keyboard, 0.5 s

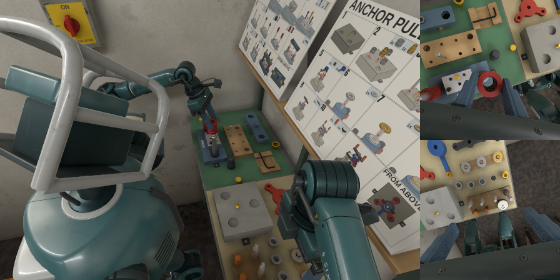R 152 482 198, 0 100 0, 16 0 -99, 110. L -11 572 699, 40 91 -13, -31 0 -95, 38. Base. Camera 1605, -2 69 72, 100 3 0

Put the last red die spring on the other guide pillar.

L> a19 f13 w11 x12
